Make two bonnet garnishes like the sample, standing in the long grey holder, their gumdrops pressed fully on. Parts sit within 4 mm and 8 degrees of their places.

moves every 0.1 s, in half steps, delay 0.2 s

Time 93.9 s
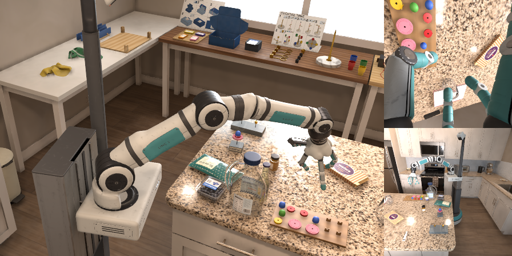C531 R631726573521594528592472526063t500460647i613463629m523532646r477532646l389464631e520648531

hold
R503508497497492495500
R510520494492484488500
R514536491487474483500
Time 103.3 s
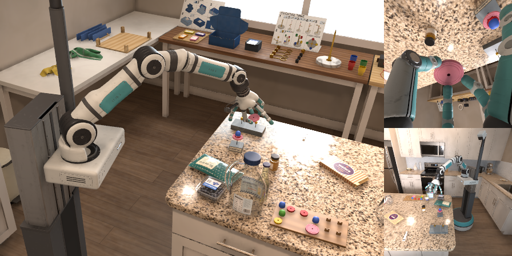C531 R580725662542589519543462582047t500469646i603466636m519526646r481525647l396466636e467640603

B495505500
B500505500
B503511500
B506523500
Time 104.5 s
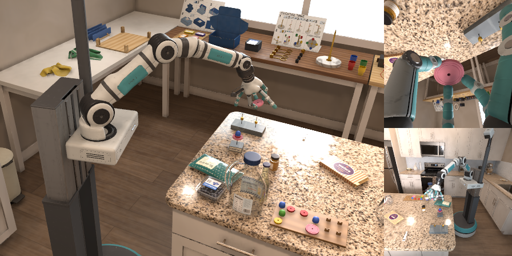C531 R593725701542589519543462582047t500469647i603466636m520526646r482525646l396466636e477641641

B513553500
B511546500
B509537499
Rr500499500 B506527499
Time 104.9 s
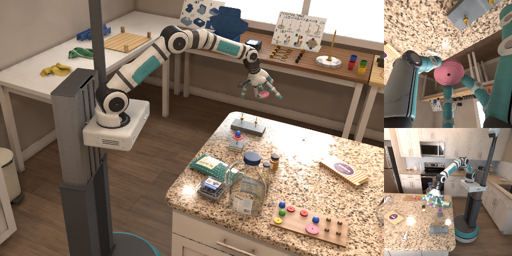C531 R603726724542589519543462582047t500469647i603466636m520526646r482525646l396466636e488640665

B504516500
hold
hold
hold
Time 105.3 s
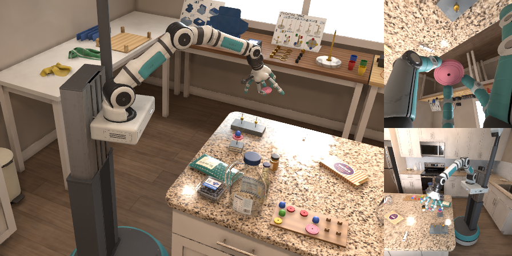C531 R607725734542589518543462582047t500469647i603466636m520526646r482525646l396466636e492640677

hold
hold
hold
hold
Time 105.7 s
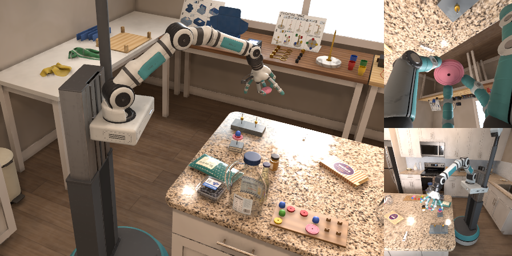C531 R607725733542589519543462582047t500469647i603466636m520526646r482525646l396466636e493640677

hold
R484504509503506507500
R466514523503516513500
R449528538503524523500
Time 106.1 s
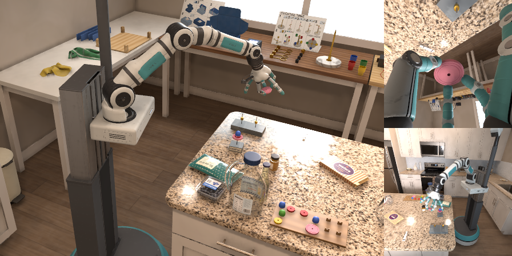C531 R607726734542589519544462582047t500469647i603466636m520526646r482525646l396466636e493640677

R437538546501532533500
R431552543495534542500
R430562538488532545500
R439568528485526540500
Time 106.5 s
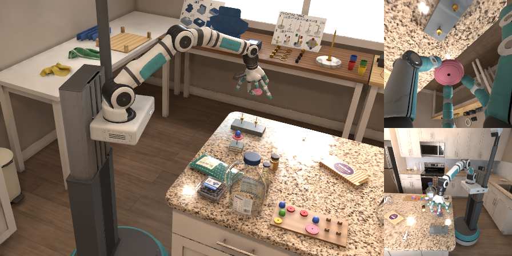C531 R595733742526596513566473570047t500469647i603466636m520526646r482525646l396466636e493644682

R452568516487518530500
R470556506492510517500
R486540499
R495520497
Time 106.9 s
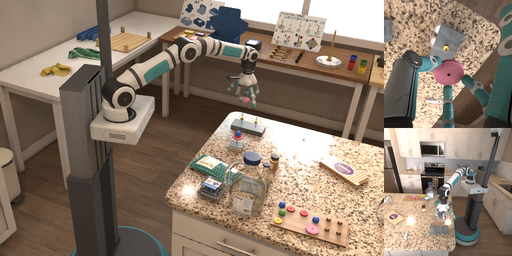C531 R583748748501600500581499559047t500469647i603466636m520526646r482525646l396466636e499661691

R497504497502500500500
hold
hold
R499514496500500498500t500503499m499499500r500498499
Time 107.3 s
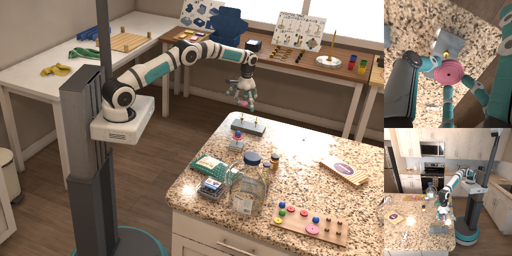C531 R582752748500600500582500558047t500469647i603466636m520526646r482525646l396466636e500664692

R497532493499500496500
R498544491499500496500
R498544491499500496500
R498538491
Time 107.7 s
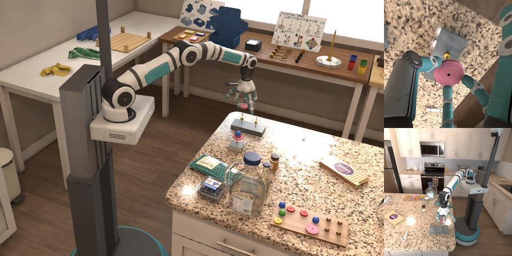C531 R582757747502600500582499558047t500470646i603466636m519526646r481525646l396466636e500665692

R497526495500500498500
R497512497
hold
hold
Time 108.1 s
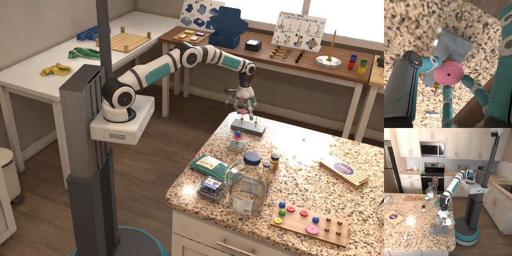C531 R583765746503600500582498558047t500470646i603466636m519526646r481525646l396466636e500667692

hold
R498504498
R498510498r501499500
R498518498
R498520500
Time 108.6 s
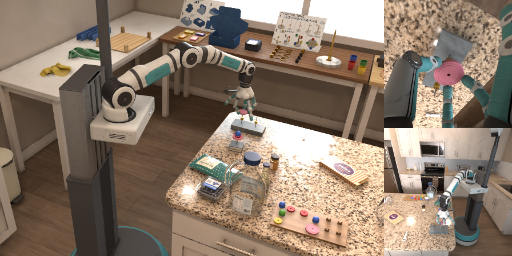C531 R583766746503600500582497558047t500470646i603466636m519526646r481525646l396466636e501668692

R500524502
R502522502
R500514500
hold
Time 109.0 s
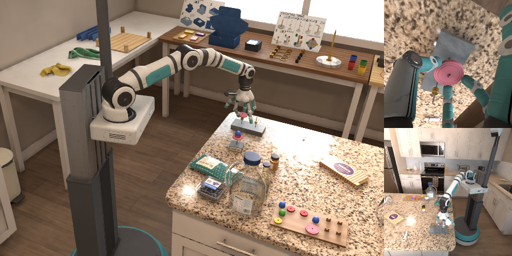C531 R583771746503600500582498558047t500470646i603466636m519526646r481525646l396466636e501671693

hold
hold
Rr501499500
Rt500501500m500499500
Rt500499500m500501500r499500500
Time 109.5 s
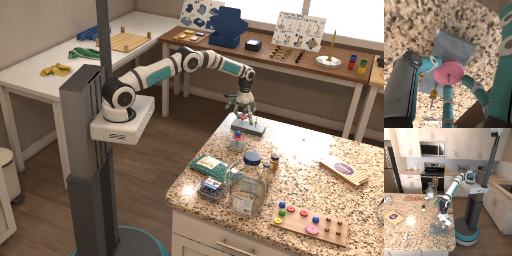C531 R583773747503600500582498558047t500470646i603466636m519526646r481525646l396466636e502673693

Rr499501500
Rt500499500m501501500
Rt500499500m501501500r499502500
Rt500497500m502503500r498503500
